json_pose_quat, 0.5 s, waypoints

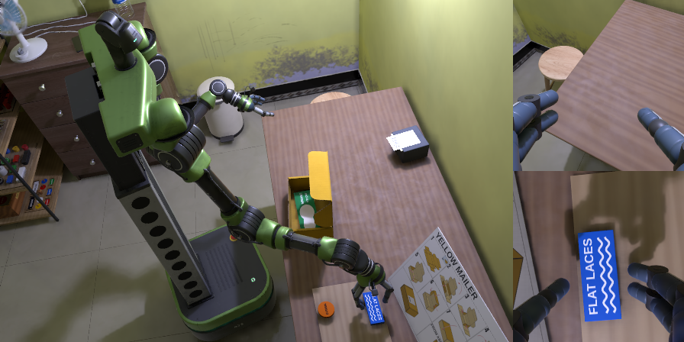R 466 -678 810, -10 -33 -94, -96 28 0, 61, tips 0 -39 145, 12 39 146, -12 38 146. L 492 268 903, 75 5 -66, 7 -100 1, 84, tips 0 51 146, 12 -50 147, -12 -50 147. Base. Camera 87 -1226 2339, 12 63 -77, 91 -37 -16
{"right": {"position": [0.466, -0.678, 0.810], "rotation": [0.141, 0.592, -0.787, 0.104], "gripper": 0.061, "thumb": [0.000, -0.039, 0.145], "index": [0.012, 0.039, 0.146], "middle": [-0.012, 0.038, 0.146]}, "left": {"position": [0.492, 0.268, 0.903], "rotation": [0.008, -0.909, -0.037, -0.414], "gripper": 0.084, "thumb": [0.000, 0.051, 0.146], "index": [0.012, -0.050, 0.147], "middle": [-0.012, -0.050, 0.147]}, "base": [0.000, 0.000, 0.000]}

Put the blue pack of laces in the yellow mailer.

{"right": {"position": [0.463, -0.685, 0.788], "rotation": [0.140, 0.592, -0.787, 0.105], "gripper": 0.062, "middle": [-0.012, 0.039, 0.146]}}
